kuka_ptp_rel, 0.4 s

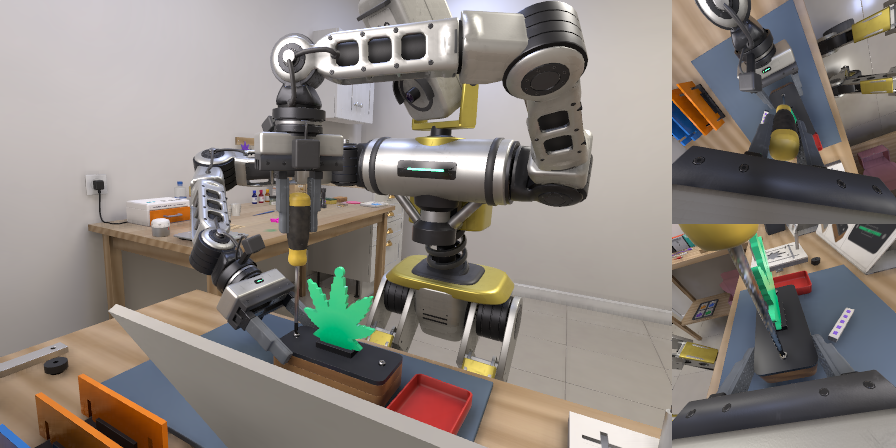R joints 86 48 -112 99 -26 35 -90, 427 -50 44, -4 86 -50, 100 5 0, 76. L joints 121 0 -105 74 125 -86 122, 427 -59 216, -1 0 -100, -81 59 1, 29. Torso joints 294. Base. Camera 839 275 314, -82 -54 -18, -55 83 3

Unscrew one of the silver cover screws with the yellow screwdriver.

R: PTP_REL {A1 0.09, A2 0.05, A3 -0.01, A4 0.09, A5 -0.02, A6 -0.01, A7 0.07}
R: GRIP(65.7)
L: PTP_REL {A1 -4.10, A2 0.33, A3 5.88, A4 -0.40, A5 -6.35, A6 -4.32, A7 -47.19}
L: GRIP(19.1)
